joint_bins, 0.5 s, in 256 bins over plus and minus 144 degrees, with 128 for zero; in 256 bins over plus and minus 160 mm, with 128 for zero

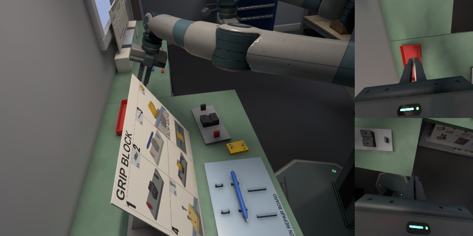R joints 100 34 -85 112 102 -97 -120, 536 -134 151, 0 0 -100, 32 -95 0, 3. L joints 99 3 -103 49 -95 76 -24, 855 42 105, 36 11 -93, -88 -28 -38, 11. Torso joints 604. Base. Camera 498 778 597, 22 -74 -64, -97 -21 -9

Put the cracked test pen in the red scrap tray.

128 128 128 128 128 128 128 1 127 125 128 121 127 126 123 0 128 128 128 128
